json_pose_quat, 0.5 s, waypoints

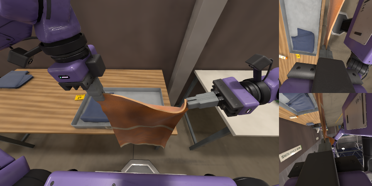R 294 -149 442, 0 93 -38, -100 0 0, 3. L 296 123 466, 0 -9 -100, -100 1 0, 3. Base. Camera 128 2 674, 66 2 -75, 3 -100 0
{"right": {"position": [0.294, -0.149, 0.442], "rotation": [0.395, -0.589, 0.585, 0.394], "gripper": 0.003}, "left": {"position": [0.296, 0.123, 0.466], "rotation": [0.032, 0.705, -0.708, 0.031], "gripper": 0.003}, "base": [0.000, 0.000, 0.000]}

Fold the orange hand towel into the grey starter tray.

{"right": {"position": [0.295, -0.150, 0.421], "rotation": [0.395, -0.588, 0.586, 0.393], "gripper": 0.000}, "left": {"position": [0.296, 0.123, 0.444], "rotation": [0.031, 0.705, -0.708, 0.032], "gripper": 0.000}, "base": [0.000, 0.000, -0.001]}
